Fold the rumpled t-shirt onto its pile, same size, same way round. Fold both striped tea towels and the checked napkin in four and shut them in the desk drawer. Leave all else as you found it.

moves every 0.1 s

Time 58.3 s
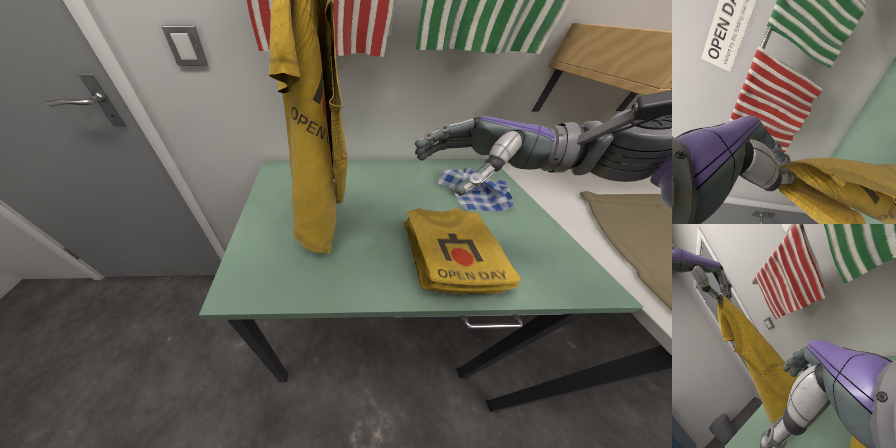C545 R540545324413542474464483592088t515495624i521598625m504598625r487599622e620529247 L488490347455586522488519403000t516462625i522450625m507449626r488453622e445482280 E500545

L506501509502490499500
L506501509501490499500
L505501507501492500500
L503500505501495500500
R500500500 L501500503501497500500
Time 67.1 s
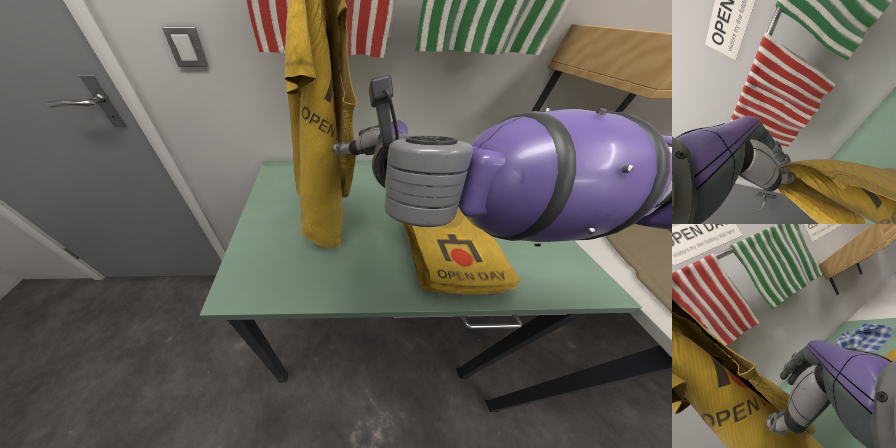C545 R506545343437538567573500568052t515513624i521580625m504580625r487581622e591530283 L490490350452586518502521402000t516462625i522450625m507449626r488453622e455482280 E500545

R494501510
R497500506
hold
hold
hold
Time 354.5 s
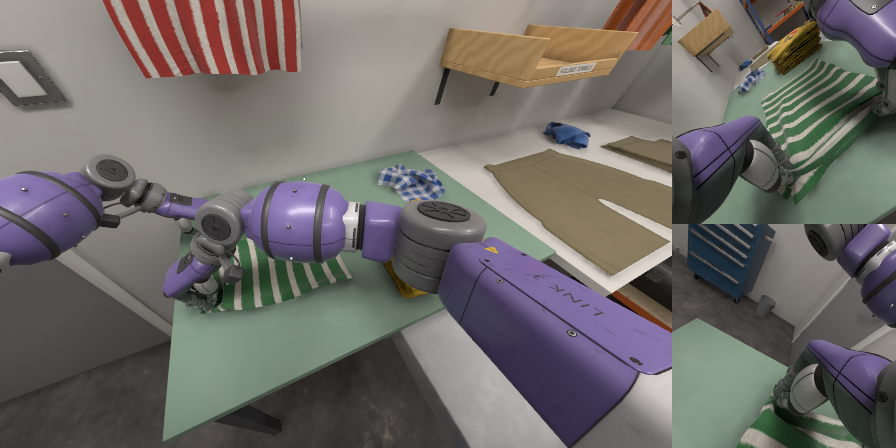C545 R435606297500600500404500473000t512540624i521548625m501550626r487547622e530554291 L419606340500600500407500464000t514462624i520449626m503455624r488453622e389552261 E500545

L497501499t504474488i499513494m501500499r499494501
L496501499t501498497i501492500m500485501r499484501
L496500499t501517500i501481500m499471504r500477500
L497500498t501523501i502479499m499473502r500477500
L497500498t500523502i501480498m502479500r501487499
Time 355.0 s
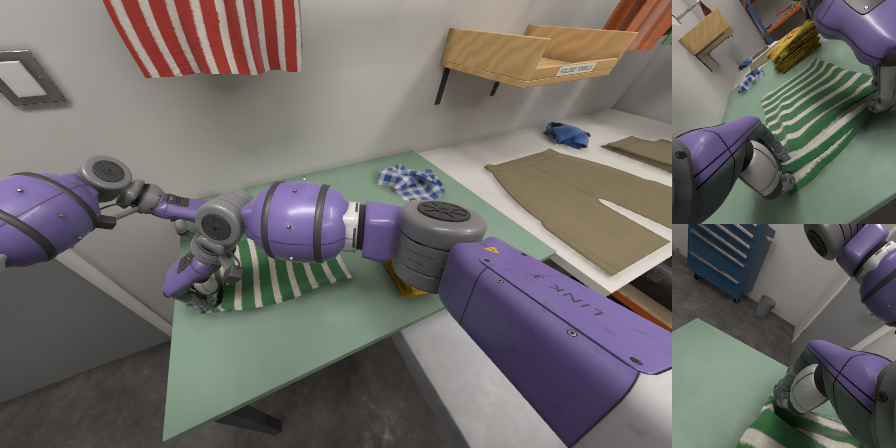C545 R435606297500600500404500473000t512541624i521548625m502550626r487547622e530554291 L418607339500600500407500464024t515472624i521432626m503434625r487432622e388552261 E500545

L497500499t500510501i501487498m502484499r500493499
L497500499t500502500i500492498m502489499
L497500499i500496499m501493500
L497500499i500499500r500499500
L497500499i500502501m500500501
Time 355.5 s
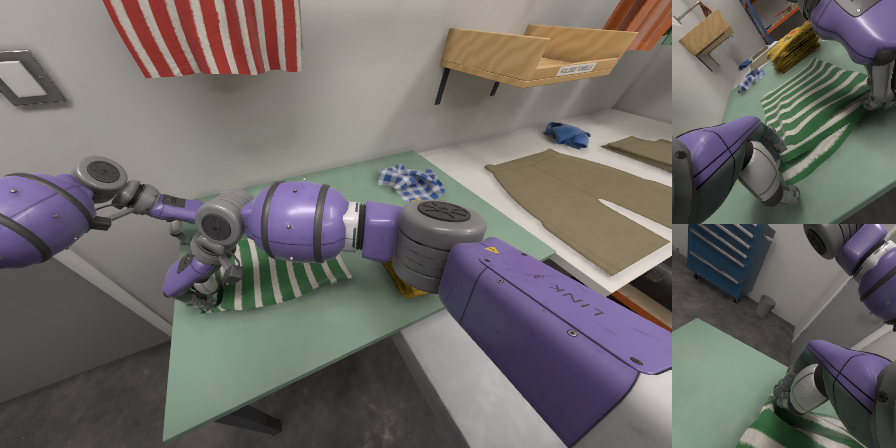C545 R435606297500600500404500473000t512540624i521548625m502550626r487547622e530554291 L416607338500600500407500464049t515482624i522418624m505418624r487425621e388552260 E500545

L497500499i499504501m500502501
L497501499i499505501m499503501
L497501499i499505501m499504501
Lm499504501
Li500504500
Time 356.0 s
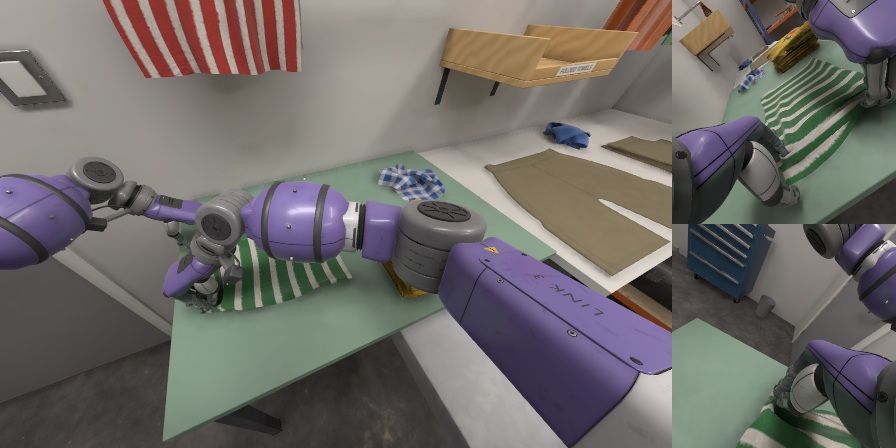C545 R435606297500600500404500473000t512541624i521548625m501550626r487547622e530554291 L415607338500600500407500464044t515482624i521423625m504422626r487424622e387552260 E500545

Li500503500m500503500
hold
hold
hold
L501497500
L502493500500500499500
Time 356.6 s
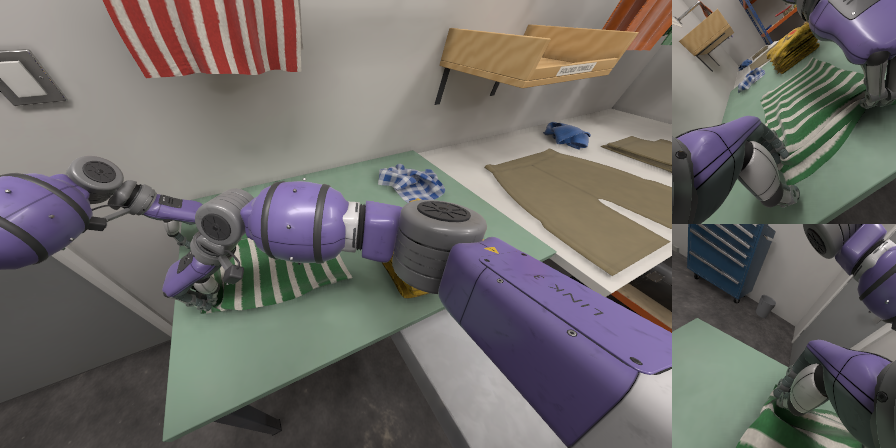C545 R435606297500600500404500473000t512541624i521548625m502550626r487547622e530554291 L415606338500600500407500464041t515482624i521426625m504425626r487424622e387551259 E500545

L502491501
L501492501501500499500i500499500
L501495501m500499500
hold
hold
hold
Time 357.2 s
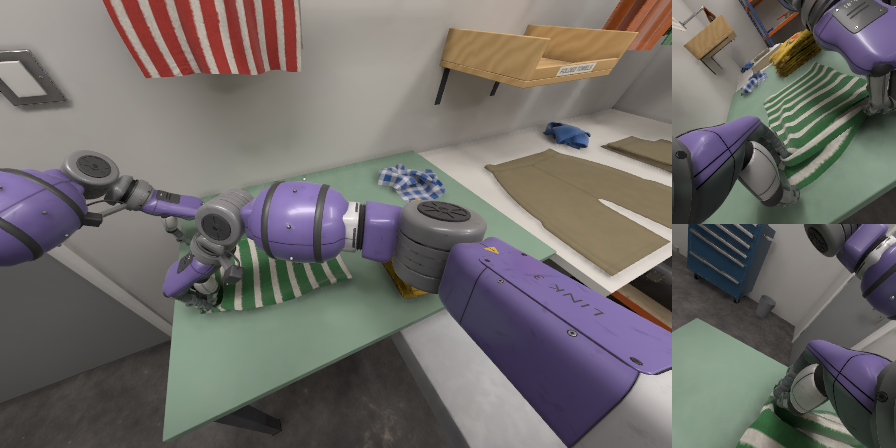C545 R435606297500600500404500473000t512541624i521548625m502550626r487547622e530554291 L415603338502600501407502464042t515481624i521425625m504425626r487424622e387551259 E500545

L500504500e499497499
L500508499
L499509499
L499510498
L499510498
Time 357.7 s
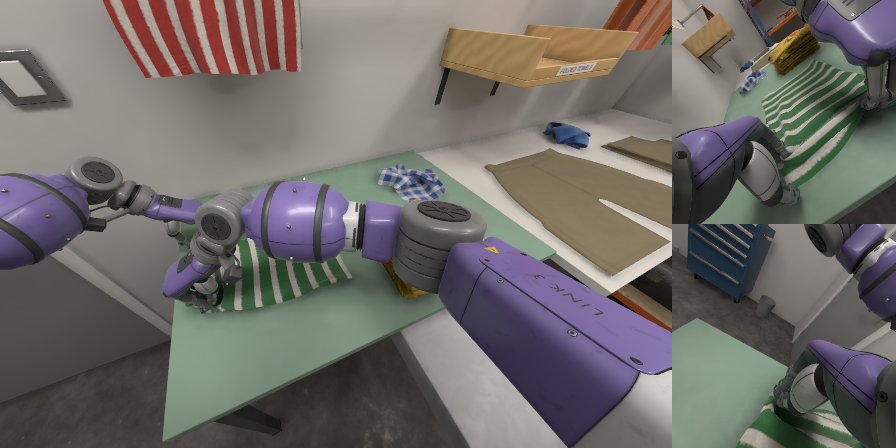C545 R435606297500600500404500473000t512541624i521548625m502550626r487547622e530554291 L415606338502600501407502464042t515481624i521425625m504425626r487424622e387551259 E500545

L500509499
L500506499
L500505499499500500500
hold
hold
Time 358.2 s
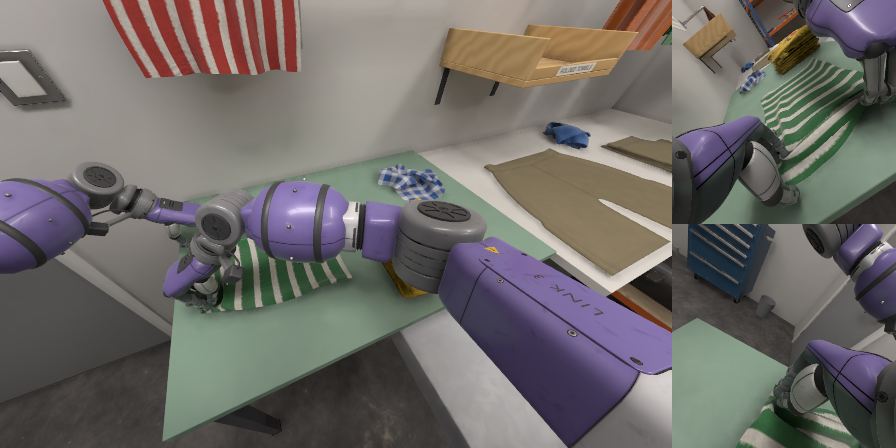C545 R435606297500600500404500473000t512541624i521548625m501550626r487547622e530554291 L415608338503600502407503464041t515481624i521425625m504425625r487424622e387552259 E500545

L501505499t500497500i500503500m500502500r500503500
L502505500t500495500i500505500m500504500r500505500
L503504500r500505500
L503504500t500496500i500505500m501504501r500505500
L503504500t500496500i500505500m501503501r500505500
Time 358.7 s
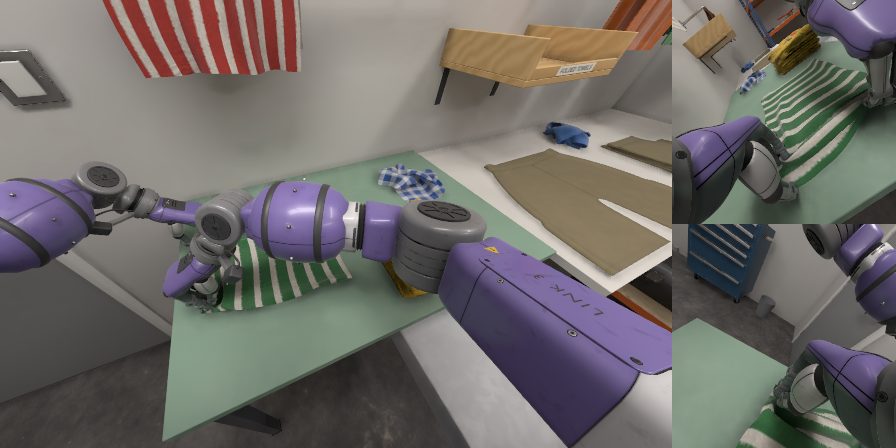C545 R435606297500600500404500473000t512541624i521548625m501550626r487547622e530554291 L416608338503600502407503464032t515477624i521430625m503430624r487430622e387552259 E500545

L503504500t500496500i500505500m501503501r500505500
L503505500t500496500i500505500m500504501r500505500
L503505500t500496500i499505500m500504501r500505500
L503505499t500496500i499505500m500504501r500505500
L503505499t500495500i500505500m500504501r500505500
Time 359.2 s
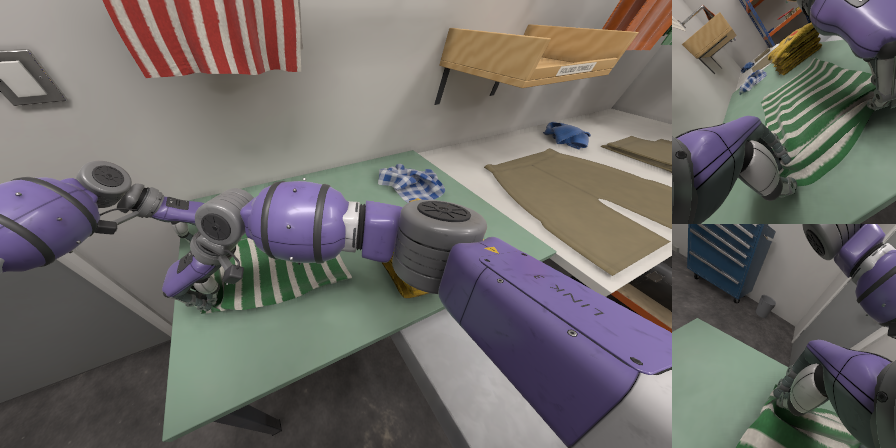C545 R435606297500600500404500473000t512541624i521548625m501550626r487547622e530554291 L418608339503600502407503463018t515471625i521437626m504438625r487438622e388552260 E500545

L503504500t500495500i500505500m500504500r500505500
L503504500t500495500i500506500m501505500r500505500
L503504500t499495500i500506500m501505500r500505500
L503504500t499494500i500506500r500505500
Lt500494500i500506500m500504501r500505500
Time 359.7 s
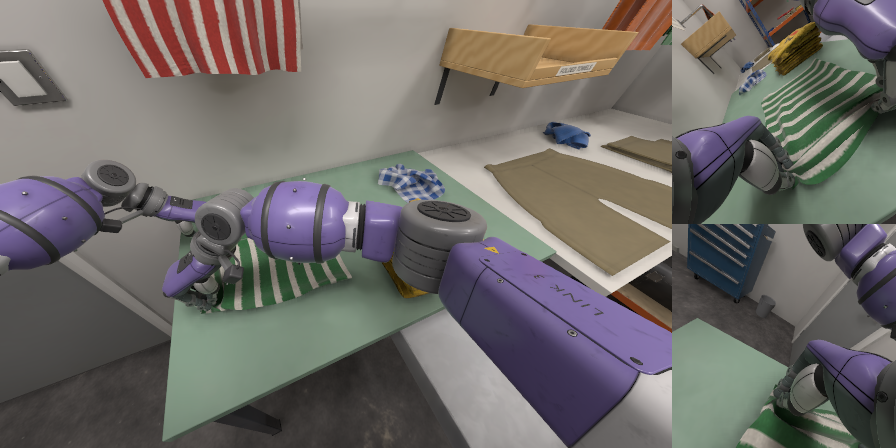C545 R435606297500600500404500473000t512541624i521548625m501550626r487547622e529554291 L420608339502600501407503464004t515464625i521445626m504446625r487446622e388552261 E500545

L501505499t500494499i500506499m500504500r500505500
Lt500493499i500507498m500505500r500506500
Lm500505500
Lt500497499i499502499m500505500
Lt501489496i499506498m500501499
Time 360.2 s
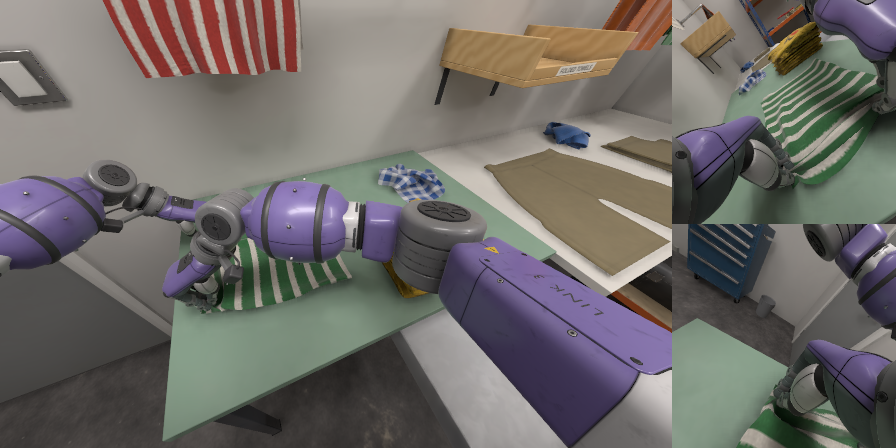C545 R435606297500600500404500473000t512541624i521548625m501550626r487547622e530554292 L420608339502600501407503464000t515463626i522448626m504452625r487452622e388552261 E500545

Lt502475490i498513495m501504497
Lt504464483i497520491m501507495
Lt505462480i497522489m501508495
Lt505463481
Li496522489
L500504500
